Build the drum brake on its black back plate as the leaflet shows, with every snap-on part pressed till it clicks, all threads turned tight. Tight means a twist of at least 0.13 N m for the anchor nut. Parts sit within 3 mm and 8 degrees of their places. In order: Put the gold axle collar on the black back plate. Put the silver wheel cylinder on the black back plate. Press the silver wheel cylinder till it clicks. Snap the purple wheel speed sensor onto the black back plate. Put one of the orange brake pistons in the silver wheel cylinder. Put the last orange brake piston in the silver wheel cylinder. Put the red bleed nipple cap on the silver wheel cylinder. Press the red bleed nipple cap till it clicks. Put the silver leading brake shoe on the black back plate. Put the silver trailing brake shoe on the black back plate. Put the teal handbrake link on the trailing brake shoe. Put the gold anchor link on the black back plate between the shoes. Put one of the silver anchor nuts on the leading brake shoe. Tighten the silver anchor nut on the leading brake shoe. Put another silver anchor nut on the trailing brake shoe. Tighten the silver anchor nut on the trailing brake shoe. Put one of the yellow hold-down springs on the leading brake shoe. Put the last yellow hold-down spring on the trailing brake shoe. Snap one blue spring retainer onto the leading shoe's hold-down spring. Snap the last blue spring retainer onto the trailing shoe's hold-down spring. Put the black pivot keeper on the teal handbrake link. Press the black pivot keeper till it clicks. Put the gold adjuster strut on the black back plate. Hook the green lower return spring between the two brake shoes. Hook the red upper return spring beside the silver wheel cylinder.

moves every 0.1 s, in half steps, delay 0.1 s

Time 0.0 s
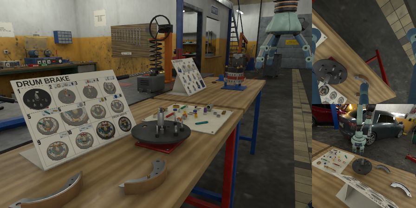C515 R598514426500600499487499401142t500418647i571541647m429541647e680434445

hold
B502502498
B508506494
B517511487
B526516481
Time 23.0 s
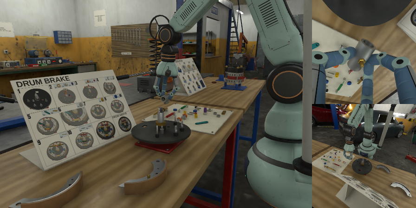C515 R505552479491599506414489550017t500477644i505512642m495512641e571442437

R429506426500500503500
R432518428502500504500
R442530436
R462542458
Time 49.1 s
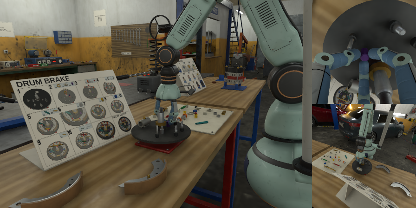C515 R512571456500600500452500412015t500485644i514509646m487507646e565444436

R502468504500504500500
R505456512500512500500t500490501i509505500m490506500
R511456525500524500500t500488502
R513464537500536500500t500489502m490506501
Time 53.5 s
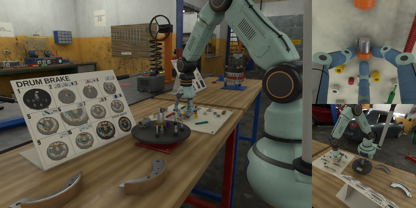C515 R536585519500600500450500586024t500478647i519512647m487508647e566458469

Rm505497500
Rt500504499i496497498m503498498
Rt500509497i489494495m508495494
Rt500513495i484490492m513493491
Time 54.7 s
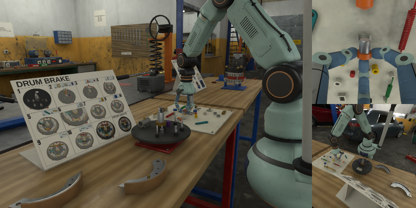C515 R536579519500600500450500586015t500480646i517512646m494503643e567455466

hold
hold
R495482493
R487466484i491489495m504499498
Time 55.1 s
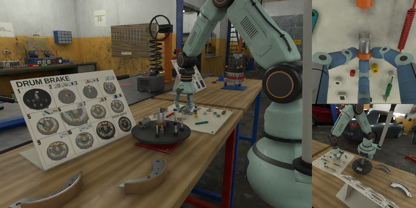C515 R535577519500600500450500586015t500480646i517511646m495503643e568455465

R470462464
R454464449497498500500
R443468437496498502500
R438472430496498502500
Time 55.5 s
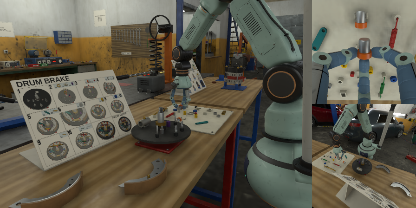C515 R526569508499600499449500586015t500480646i518511647m495503643e567450457

R438478428496498502500
R438482430496500502500t500510496i489488493m505497497
R438486428495500503500t500511495i487487492m506496496
R437488429t500512495i487486491m507496496
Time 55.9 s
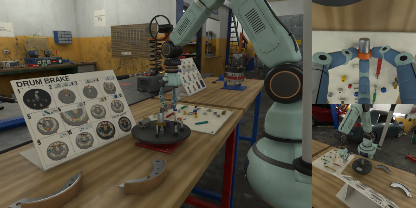C515 R513565492498600496448502586015t500480646i518511646m495503643e564448450

R437492429497498503500i486486491
R438498428495498503500
R443510431495498503500t500511496i489487493m504498498
R452520445t500512495i487486492m506497497
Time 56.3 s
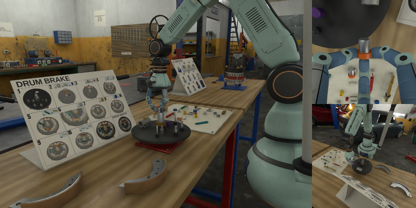C515 R500565476497600494447503585014t500480646i518510646m495503643e560449445

R470528467t500513494i486486491m507497496
R487532487t500511495i489487492m504498497
R498522499t500510496i490488494m502499499
Ri491488494m501500499
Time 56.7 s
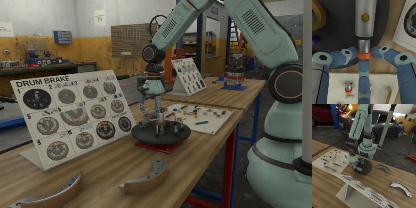C515 R495571472496600494447504585015t500480646i518510646m495503643e555452445

R502500501499500502500
R500498500
hold
R500500500
R501504498500504500500
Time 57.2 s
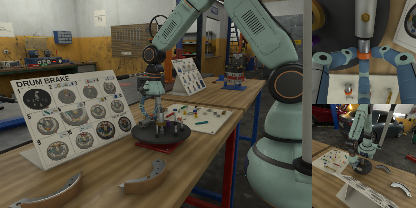C515 R495571472496600493447504585015t500480646i518510646m495503643e555452445

R501506498500506500500t500511495i490488493m503499498
R501506498500508500500
R500506497500508500500i489487493
R499504494m503498499
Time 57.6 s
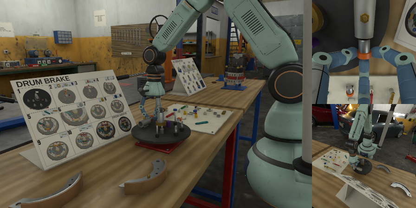C515 R496572471496600493451504587015t500480646i518510646m495503643e555452445

R498500493t500512495i488486492m503498498
R496500492
R494500492m504498498
hold
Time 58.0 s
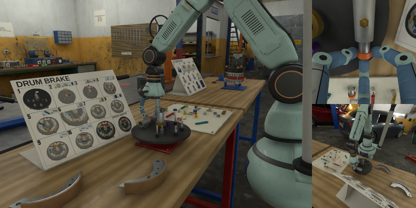C515 R495572470495600493452504588015t500481646i518510646m495503643e555452445

Ri487485491
Rt500513494i486485490m506496496
hold
R498500496i487485491m505497497
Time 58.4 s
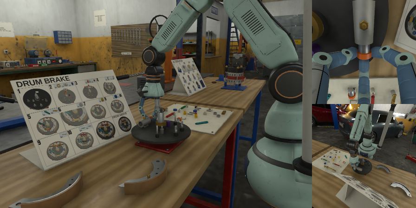C515 R495572470495600493452504588014t500480646i518510646m495503643e555452445

R495500491
R490500487
R490500484
R488500483
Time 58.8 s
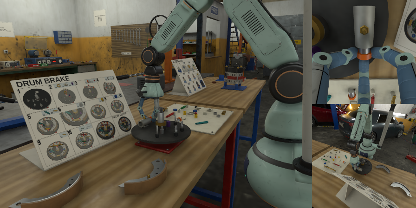C515 R494572468496600493452504588015t500481646i517511646m495503643e554452444

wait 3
R497500497t500510496i490488494m504498498
R498500499t500503498i497496498m501499499
Rt500499500i501501500m499501500
R497500497t500497500i503501500m497502500
